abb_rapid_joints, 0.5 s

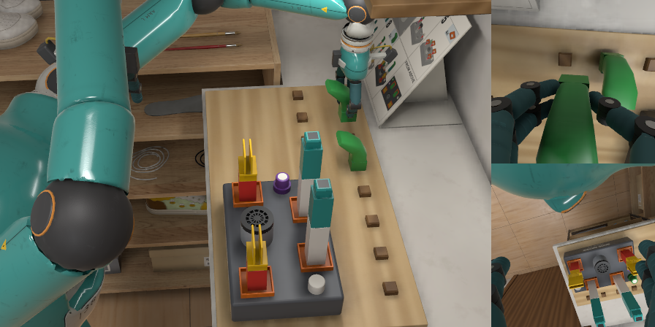R joints 154 37 -59 95 140 -106 17, 216 44 401, 0 0 -100, 0 100 0, 126, tips 0 -75 146, 12 74 147, -12 74 147. L joints 107 84 -84 72 -76 90 -66, 548 466 129, 1 1 -100, 22 -97 0, 26, tips 0 21 145, 12 -21 147, -12 -21 146. Torso joints 431. Base. Camera 495 -622 1030, -10 70 -71, 99 14 0
T_ROB_R: MoveAbsJ [153.6,37.1,-58.9,94.7,139.5,-105.8,17.5], vmax, fine, tool0;
T_ROB_R: g_MoveTo 126.1;
T_ROB_R: Set_thumb [0.0,-74.9,145.6];
T_ROB_R: Set_index [11.5,73.6,146.7];
T_ROB_R: Set_middle [-11.5,73.6,146.7];
T_ROB_L: MoveAbsJ [107.4,84.4,-84.4,72.0,-76.3,90.3,-66.0], vmax, fine, tool0;
T_ROB_L: g_MoveTo 25.7;
T_ROB_L: Set_thumb [0.0,21.4,144.9];
T_ROB_L: Set_index [11.5,-21.2,146.5];
T_ROB_L: Set_middle [-11.5,-21.4,146.4];
Set_torso [430.8];
Set_base [0.0,0.0,0.0];

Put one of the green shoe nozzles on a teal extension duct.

T_ROB_R: MoveAbsJ [153.6,37.2,-58.9,94.7,139.5,-105.8,17.5], vmax, fine, tool0;
T_ROB_L: MoveAbsJ [115.4,90.1,-79.2,92.5,-73.1,99.2,-48.4], vmax, fine, tool0;
T_ROB_L: g_MoveTo 10.7;
T_ROB_L: Set_thumb [0.0,1.0,136.9];
T_ROB_L: Set_index [11.5,-4.5,141.0];
T_ROB_L: Set_middle [-11.5,-4.4,140.5];
